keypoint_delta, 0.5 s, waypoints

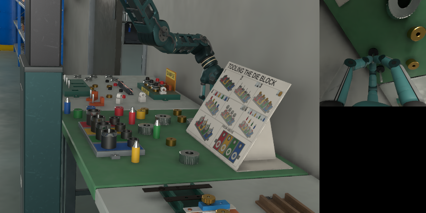R 227 440 1921, 6 100 3, -80 3 59, 2, tips 0 -9 152, 8 5 152, -8 5 152. Base. Camera 1296, 1 23 97, 100 -6 0

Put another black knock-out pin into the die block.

R496463489495499499503499495t500514492i482490488m518489488 B500500500
